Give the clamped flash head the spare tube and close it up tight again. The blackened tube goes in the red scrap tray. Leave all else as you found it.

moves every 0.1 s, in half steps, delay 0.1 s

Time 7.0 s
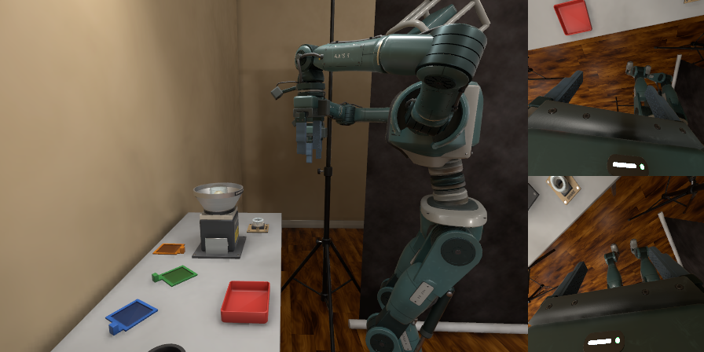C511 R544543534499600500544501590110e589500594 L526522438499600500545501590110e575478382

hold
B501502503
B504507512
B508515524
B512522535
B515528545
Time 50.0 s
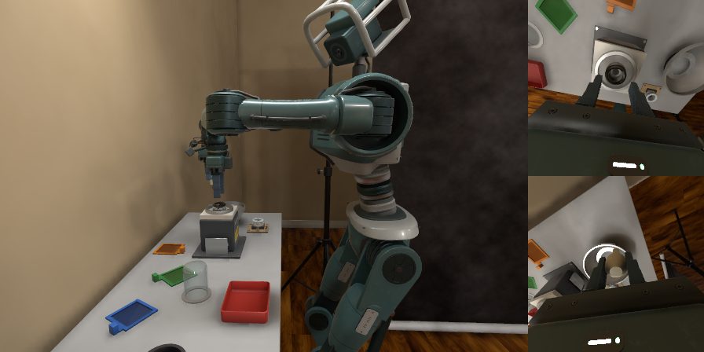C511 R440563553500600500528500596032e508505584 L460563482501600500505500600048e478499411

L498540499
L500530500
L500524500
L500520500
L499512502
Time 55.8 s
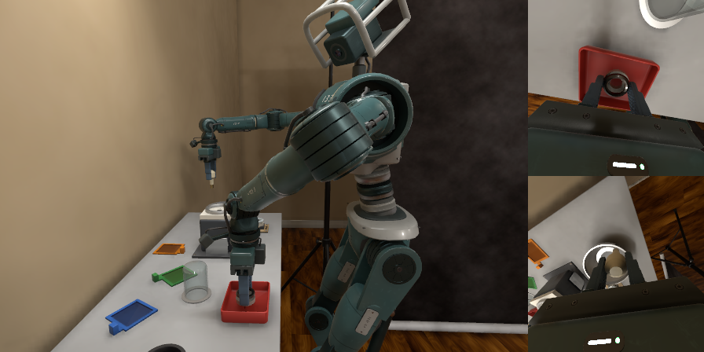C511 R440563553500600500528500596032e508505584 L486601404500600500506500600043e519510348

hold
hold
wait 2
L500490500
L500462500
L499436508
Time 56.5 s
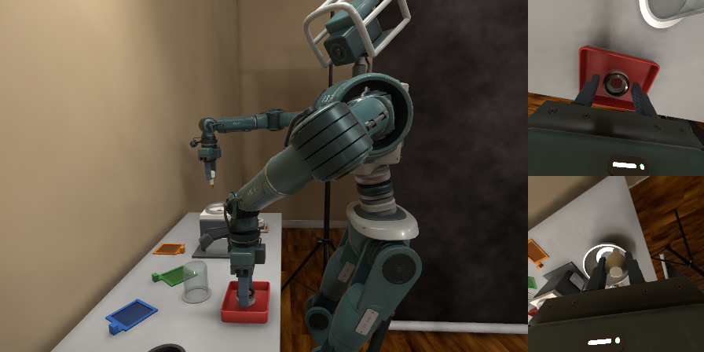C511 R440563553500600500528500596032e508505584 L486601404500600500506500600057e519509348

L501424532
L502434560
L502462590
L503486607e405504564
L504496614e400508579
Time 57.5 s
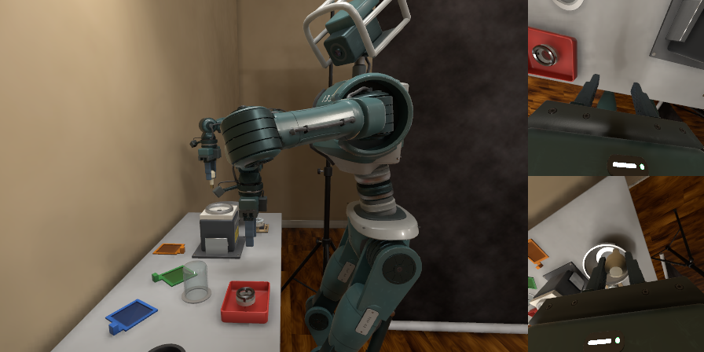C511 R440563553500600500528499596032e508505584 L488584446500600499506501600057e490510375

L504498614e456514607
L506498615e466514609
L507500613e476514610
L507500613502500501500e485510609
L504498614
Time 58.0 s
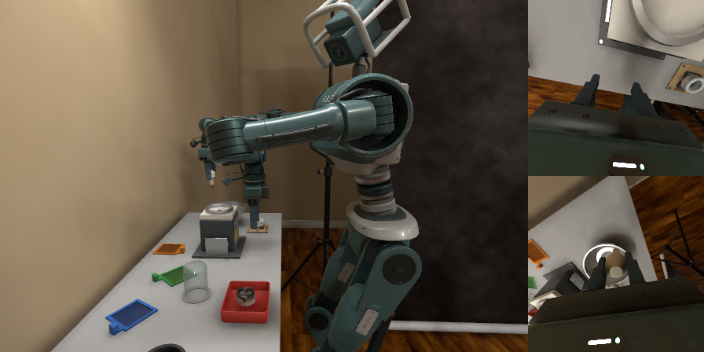C511 R440563553500600500528500596032e508505584 L489584476500600499506501600057e479514405

L505500612
L507504613
L505508612
L506512610
L503516599e532510594
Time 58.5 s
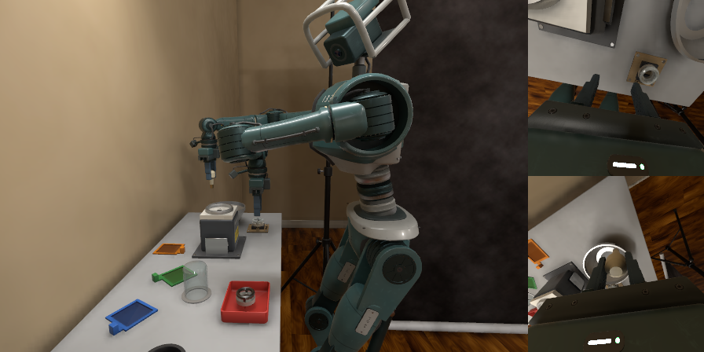C511 R440563553500600500528500596032e508505584 L490585506500600499506501600057e481517434

L504522573e530510570
L501522545e522508546
L498514518e510508519
hold
hold
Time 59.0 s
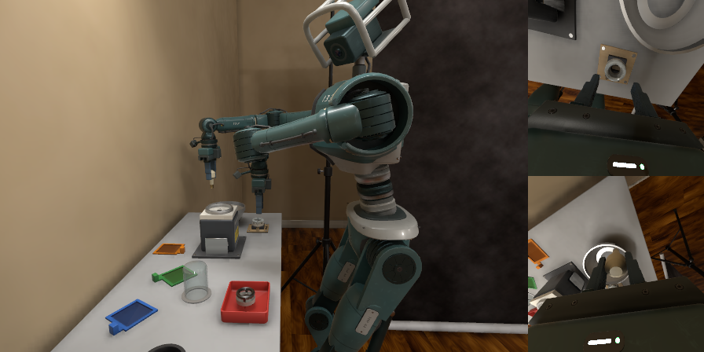C511 R440563553500600500528500596032e508505584 L491590523500600500506500600057e488520451

L500500500
hold
hold
hold
L496518499500498500500
L492536497
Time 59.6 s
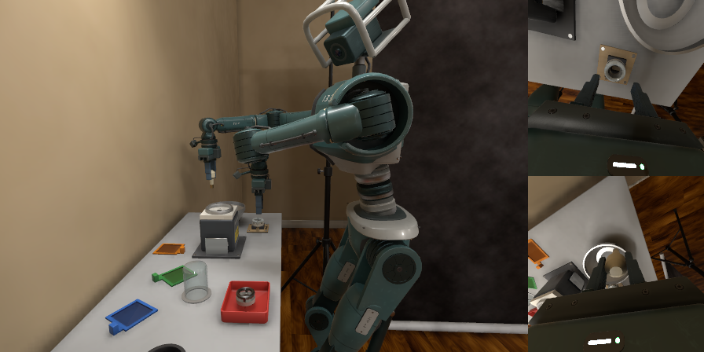C511 R440563553500600500528500596032e508505584 L490590523500600500506500600057e488520450

L492542497
L496536499
L498530499
L502524501
L500514500
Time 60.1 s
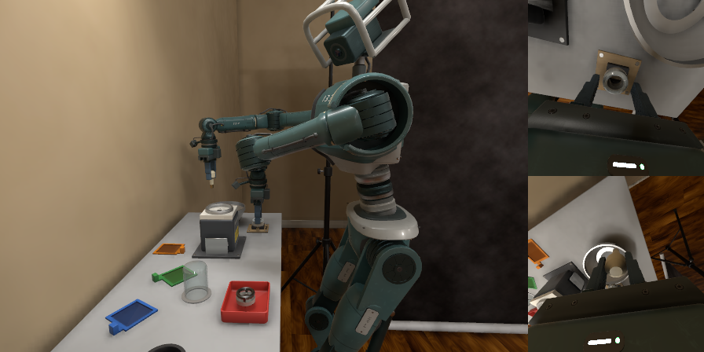C511 R440563553500600500528500596032e508505584 L489600523500600500505500600057e489525451

hold
hold
L500500500500500500479
hold
hold
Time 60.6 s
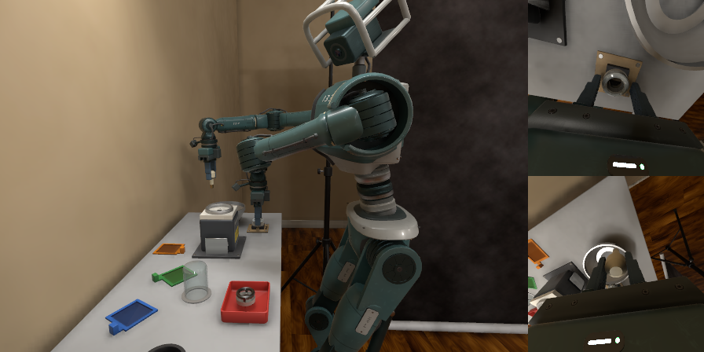C511 R440563553500600500528500596032e508505584 L489601523500600500505500600048e490526451

hold
hold
hold
L502500501500500500490
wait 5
L500486500
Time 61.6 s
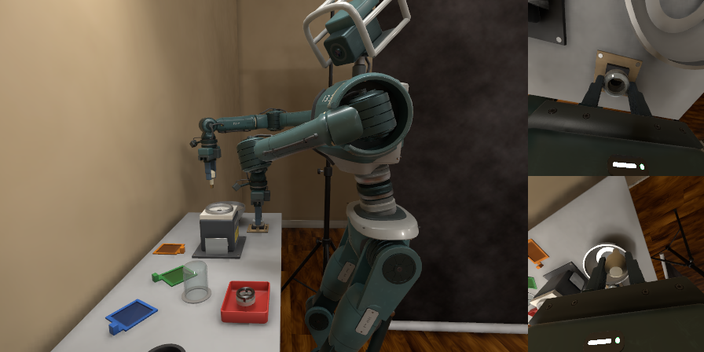C511 R440563553500600500528500596032e508505584 L489601523500600500505500600043e490526451

L498472499
L498454499e488472498
L498438499e485462495
L499418497e482454490
L496402492e481448487
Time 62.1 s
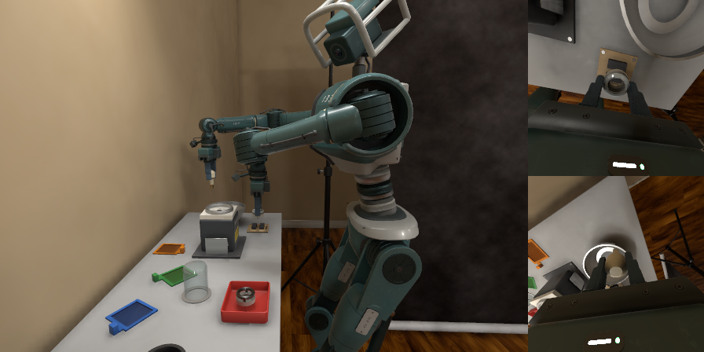C511 R440563553500600500528500596032e508505584 L489589523500600500505500600043e488521450

L488398481
L477402469
L464416451
L452432437
L444454425
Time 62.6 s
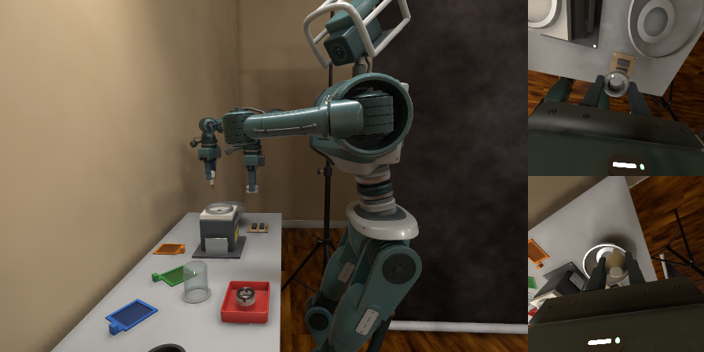C511 R440563553500600500528500596032e508505584 L483564514500600500505500600043e482508442

L438472417
L438488412e486486419
L438494412
L438500417498500499500
L444506425
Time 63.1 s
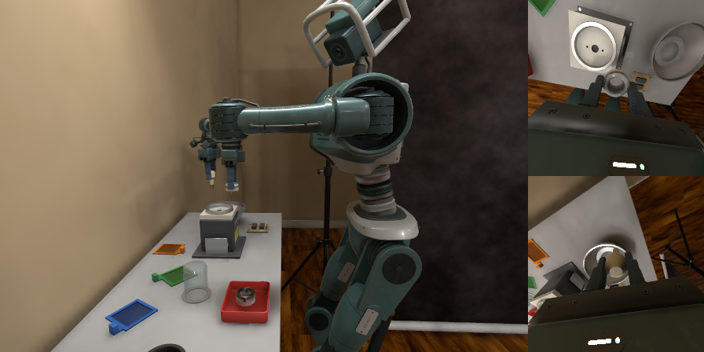C511 R440563553500600500528500596032e508505584 L467559492500600501505499600043e477504420

L460518446
L477530469
L490538486
L497536497
L500522500
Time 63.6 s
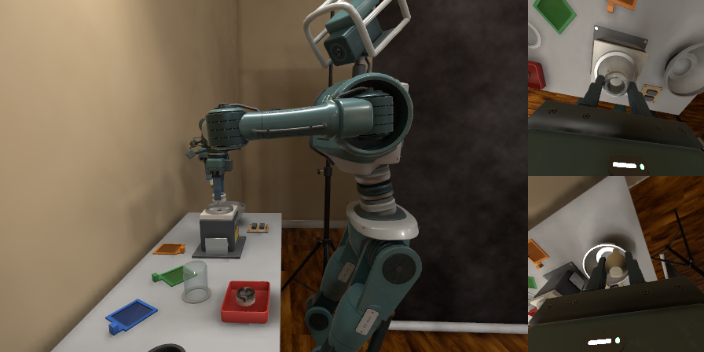C511 R440563553500600500528500596032e508505584 L460565482500600500505500600043e478507410

hold
hold
L500500500
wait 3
L500508500
L498518499
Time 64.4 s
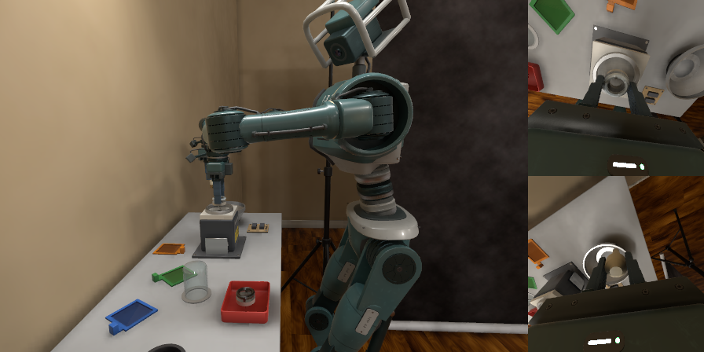C511 R440563553500600500528500596032e508505584 L460567482500600500505500600043e478509410

L498520499
L500518500
hold
L500504500
hold
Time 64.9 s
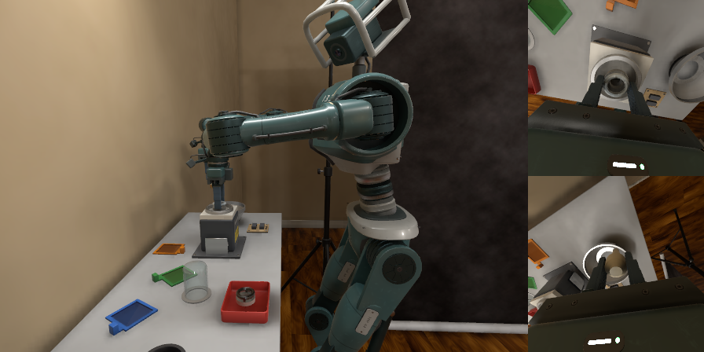C511 R440563553500600500528500596032e508505584 L460571482500600500505500600043e478511410

hold
L500508500
L500516500
L500520500
L500524500e501508503
L500526500e501508503
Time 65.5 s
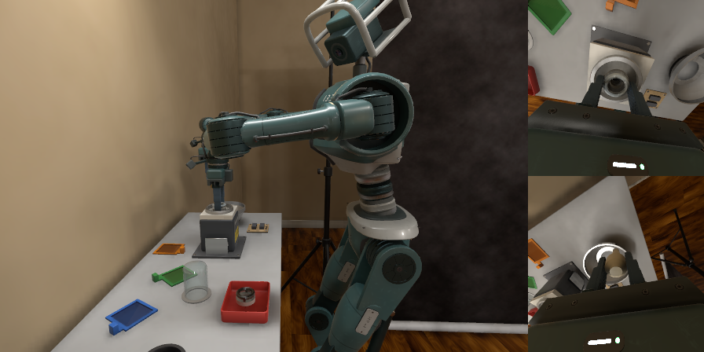C511 R440562553500600500528500596032e508505584 L460572481500600500505500600043e478512410

Le501504498
hold
hold
L500518500
L500512500
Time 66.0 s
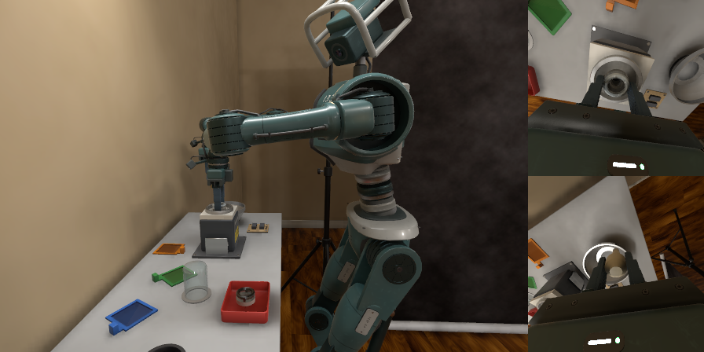C511 R440563553500600500528500596032e508505584 L460572481499600500505500600043e478510410

L503506499
L503500499
L503498499
hold
hold
L503498499501500498510
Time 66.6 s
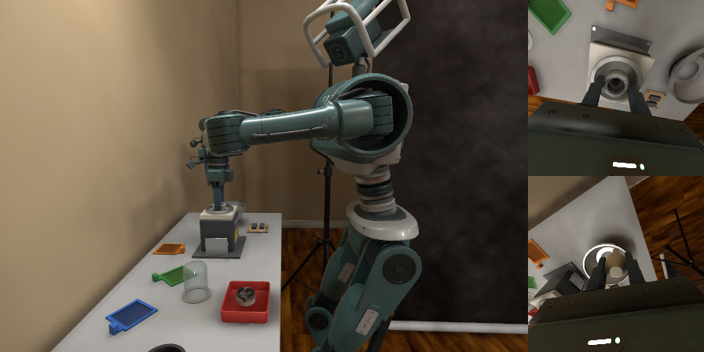C511 R440563553500600500528500596032e508505584 L460572481499600500505500600043e478510410

L503498499501500498505
hold
hold
hold
hold
R505496487500494500500 L500486500
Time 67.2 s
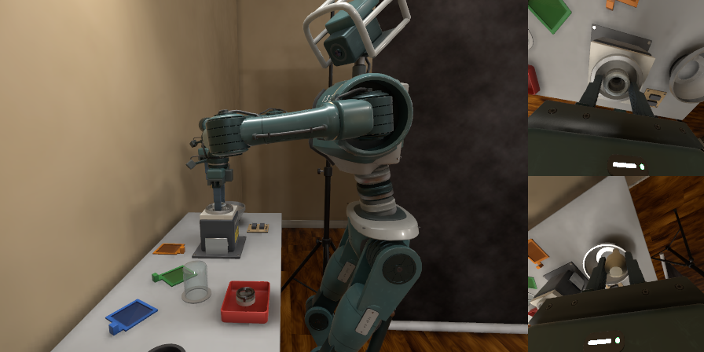C511 R440563553500600500528500596032e508505584 L460572481500600500505500600048e478510410

R510488461500484500500 L500460500
R517478434500472500500 L498444482500500500503
R522474412498464499500 L495450449
R526472403498458499500 L493470419500500500504
R525470399500458500500 L492492402
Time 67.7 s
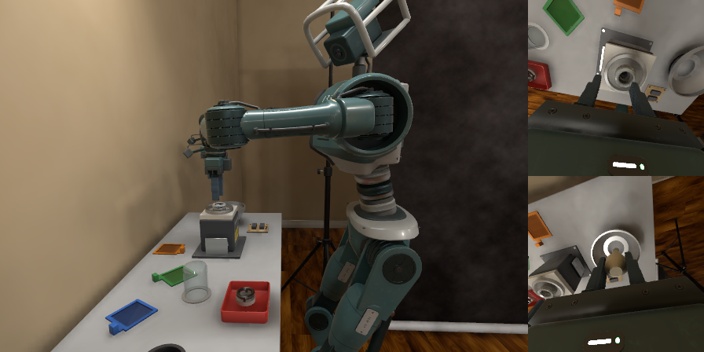C511 R444558538500600500507500600032e506504582 L459562474500600500505500600054e478506405

R527472399500458500500 L492510395498500499504e528500410
R527476399498458499500 L492518395e533502412
R527480399498458499500 L492524397500500500504e538506416
R527484399500458500500 L491530399e540506423
R525484399500458500500 L492534402498500499503
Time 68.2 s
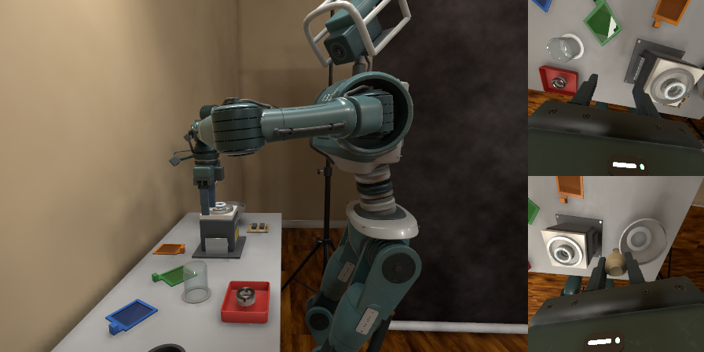C511 R452552511500600500468500595032e499501572 L458565447500600501505499600063e486506381

R528490397499458497500 L494540402
R526494401498458499500 L493542404500500500504
R527502406500460500500 L493546406
R520516426500468500500 L493542417
R512536455500482500500 L495534437
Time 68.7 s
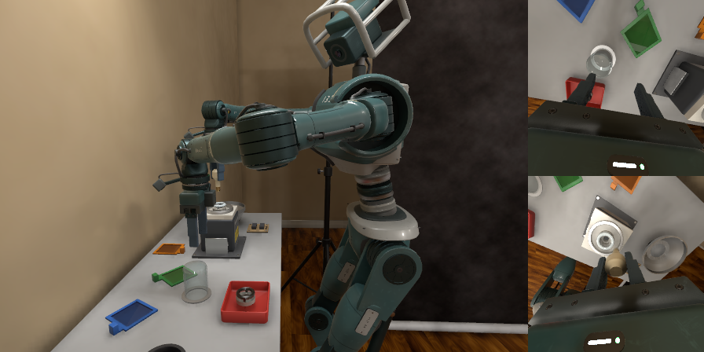C511 R459551485500600501435500576032e491501555 L456576422500600501505499600070e498509364

R504548482 L497522461
R501548496 L499510485
R500536500
hold
hold
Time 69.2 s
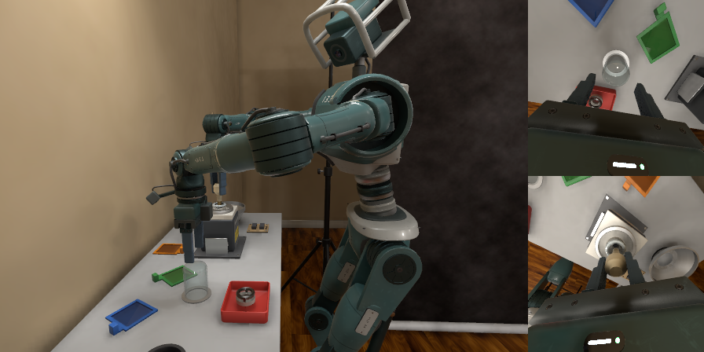C511 R460561482500600500431500573032e490506551 L455580415500600500505500600070e503511360

hold
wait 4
R500508500
R501514498
R501518498
R500516500
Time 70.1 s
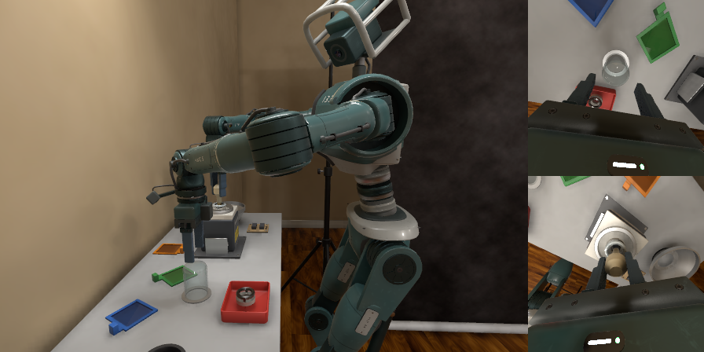C511 R460562482500600500431500573032e490507551 L455580415500600500505500600070e503511360

R500514500
R500512500
R500508500
hold
hold
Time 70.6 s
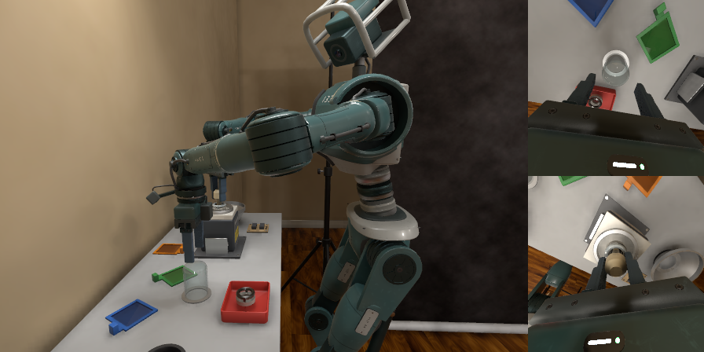C511 R460566481500600500431500573032e490508550 L455580415500600500505500600070e503511360

R502502501500528500500
R502502501500560500500
R501502503500590500500
R501502503501610503500
R501502503501618503500
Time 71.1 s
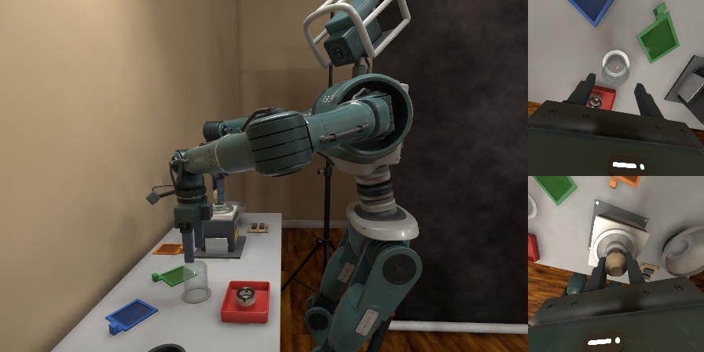C511 R460566481500600500464500593032e490509551 L455580415500600500505500600070e503511360

R502502501502620501500
R502502501502620501500
R502502501502620501500
R501502503502620501500
R501502503502620501500
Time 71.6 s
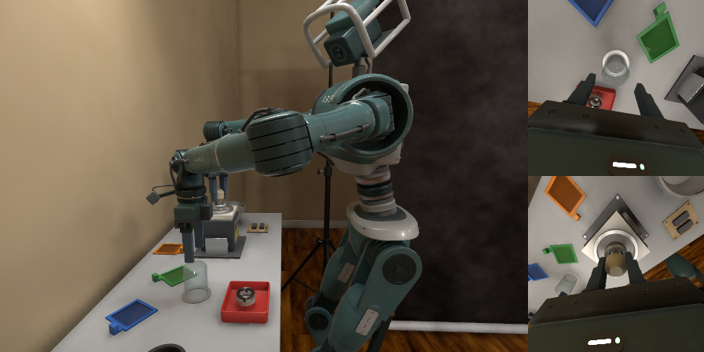C511 R460566481500600500565500576032e490510551 L455580415500600500505500600070e503511360

R501502503502620501500
R502502501502620501500e501502498
R502502501502620501500
R502502501502620501500 L500500500
R501502503502620501500
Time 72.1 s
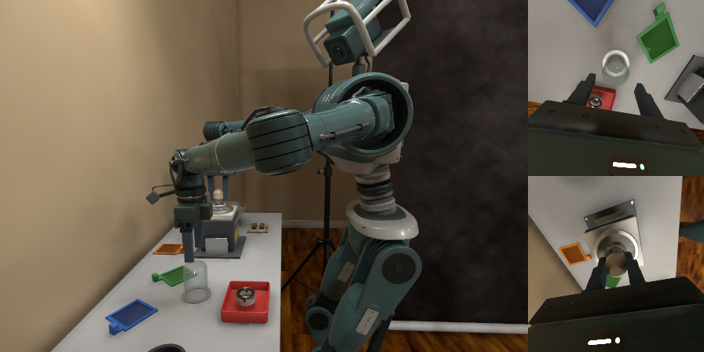C511 R460566481500600500597500477032e490512551 L455580415500600500505500600070e503510360

R501502503502618501500
R501502503502618501500
R501502503502620501500
R501502503502620501500
R501504503504620501500
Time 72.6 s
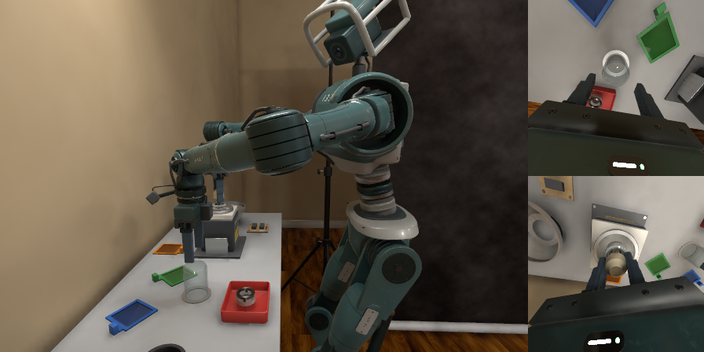C511 R460566481500600499524499403032e491514551 L455580415500600500505500600070e503510360

R501504503504620499500
R501504503503620499500
R501504503503618499500
R501504503503616499500
R501504503503600499500
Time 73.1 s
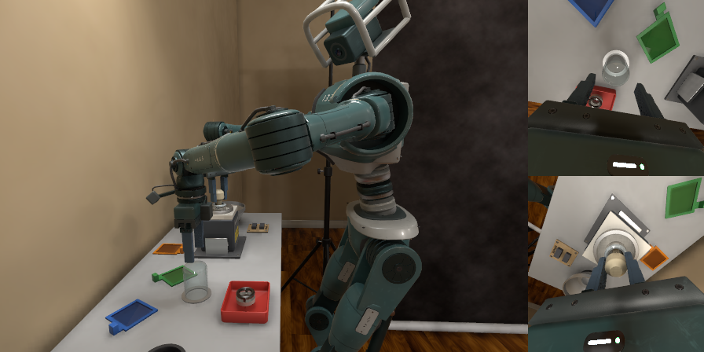C511 R460566481500600499425499434032e491517550 L455580415500600500505500600070e503510360

R501504503503578499500
R501504503503544499500
R501504503503516499500
hold
hold
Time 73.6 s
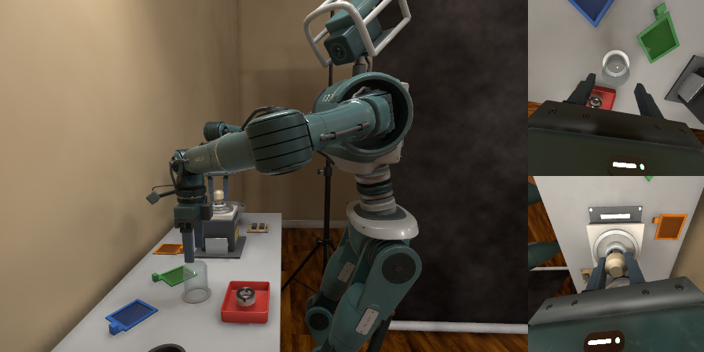C511 R460566481499600499401499486032e492519550 L455580415500600500505500600070e503510360

R500500500500500500500
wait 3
R500500500500500500510
R500500500500500500508
hold
hold
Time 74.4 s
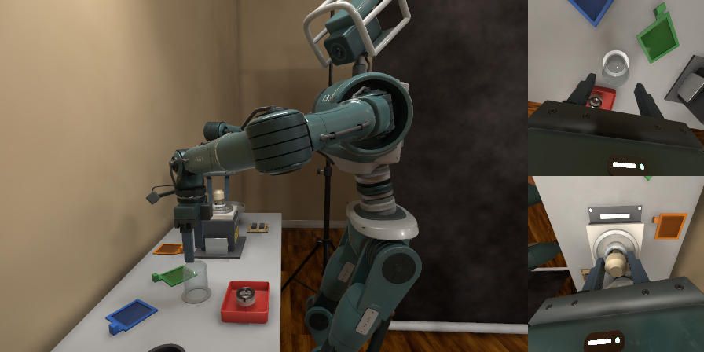C511 R460566481499600499401499486040e492519550 L455580415500600500505500600070e503510360

R500500500500498500500
R501502503501476498500
R501502503501446498500
R499502502501416498500
R500500500500394500500
R501500498500384500500
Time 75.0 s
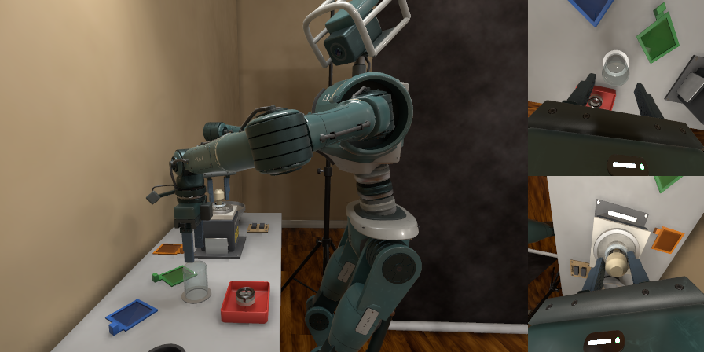C511 R460566482500600500412500452040e491518550 L455580415500600500505500600070e503510360

R500500500500382500500
R500500500499382497500
R500500500499380497500
R500500500498380499500
R500498500500382500500
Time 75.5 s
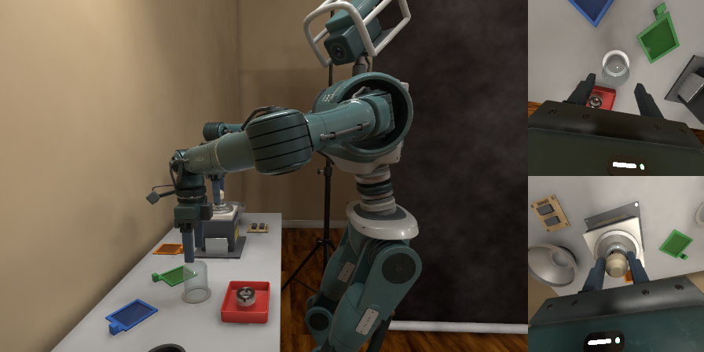C511 R460567481501600500501500400040e491515550 L455580415500600500505500600070e503510360

R499500502500382500500
R498500499498380499500
R500500500499380497500
R500500500501380498500
R500500500500380500500
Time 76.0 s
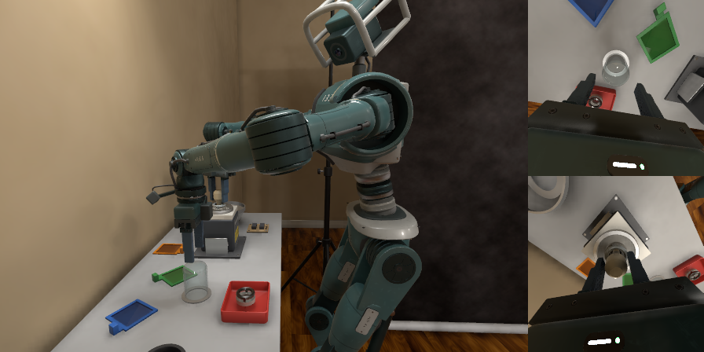C511 R460566482500600500589500454040e490512551 L455580415500600500505500600070e503510360

R500498500498382499500
R500500500499382497500
R500500500501380498500
R500500500500380500500
R500500500498382499500
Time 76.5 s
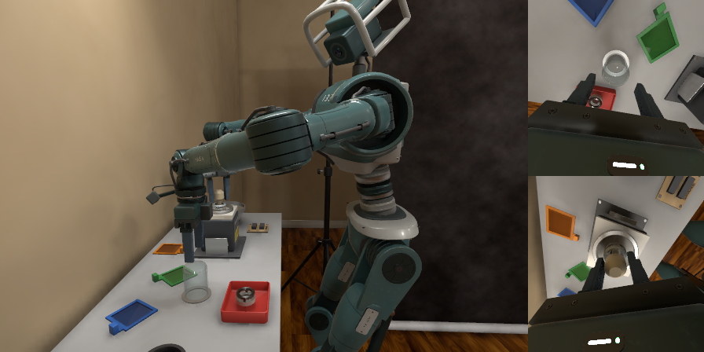C511 R460566482500600500582500558040e490510550 L455580415500600500505500600070e503510360

R500500500499382497500
R500500500501380498500
R501500498500380500500
R500500500498382499500
R500500500499396497500
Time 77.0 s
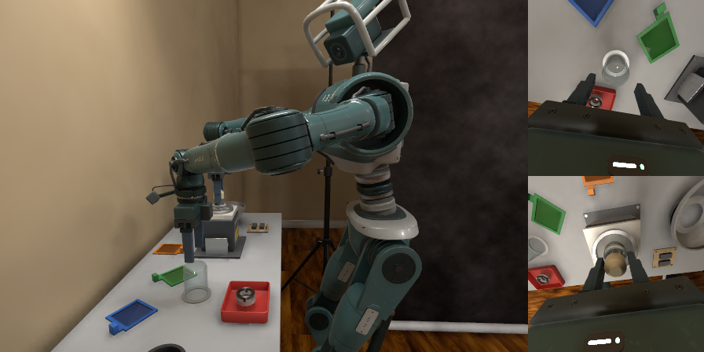C511 R460566481500600500486500599040e490508551 L455580415500600500505500600070e503510360

R500500500501416498500
R500500500500450500500
R500500500500480500487
hold
hold
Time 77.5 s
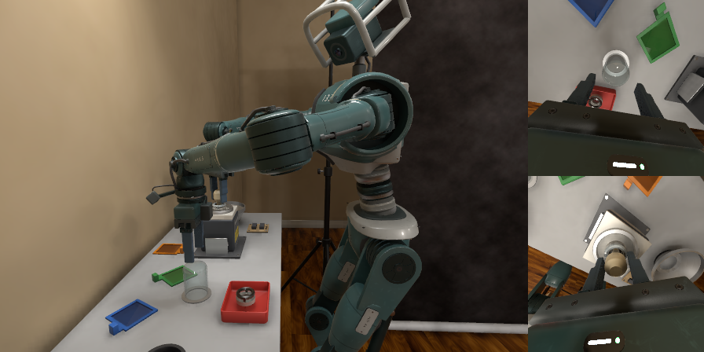C511 R460566482500600500431500573036e490508551 L455580415500600500505500600070e503510360

hold
R500500500500502500500
R500500500500524500492
R500500500499554502500
R500500500501584503500
R500500500502604501500
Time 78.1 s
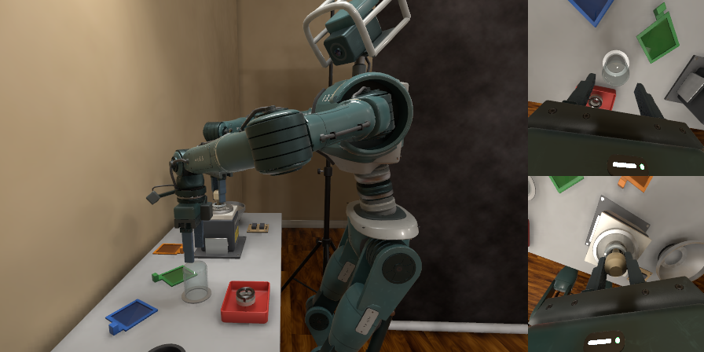C511 R460566481500600500446500584032e490508551 L455580415500600500505500600070e503510360

R500500500502616501500
R499500502502620501500
R499500502502620501500
R499500502504618501500
R499500502504618501500
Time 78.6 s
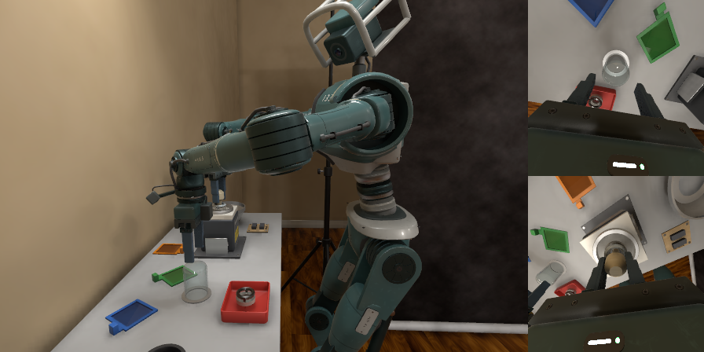C511 R460567481500600499544501590032e490509551 L455580415500600500505500600070e503510360

R499500502504620501500
R499500502502620501500
R501500503502620501500
R501500504502620501500
R501500503502618501500
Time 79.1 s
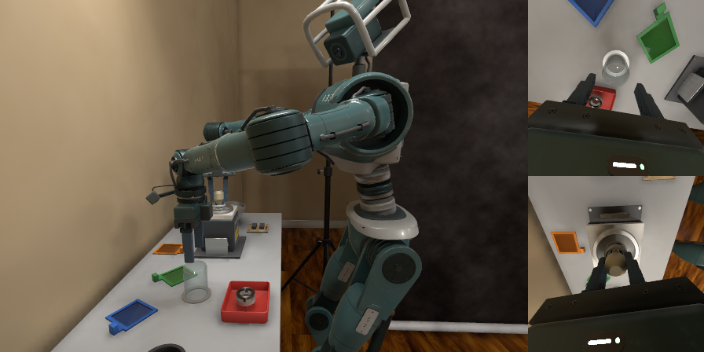C511 R460567481500600499600500502032e490511551 L455580415500600500505500600070e503510360

R501500503502618501500
R501500503502620501500
R503502503502620501500
R503502503503620499500
R503502503503618499500
